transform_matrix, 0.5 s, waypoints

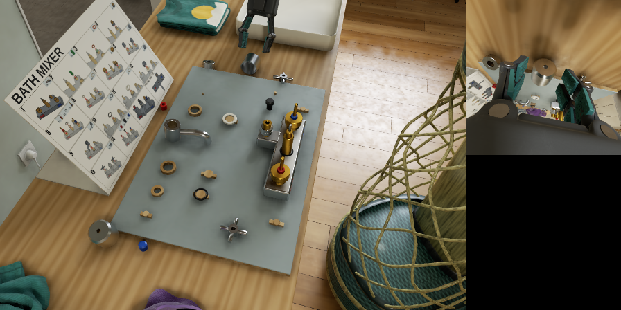R 489 -491 65, 33 46 -82, -80 59 1, 62. Camera 845 461 797, -18 -60 -78, -96 29 0
matrix: -0.493 -0.805 0.331 0.489 -0.661 0.594 0.460 -0.491 -0.566 0.008 -0.824 0.065; gripper: 0.062

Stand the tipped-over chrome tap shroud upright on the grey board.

matrix: -0.489 -0.806 0.335 0.501 -0.658 0.592 0.464 -0.468 -0.572 0.006 -0.820 0.043
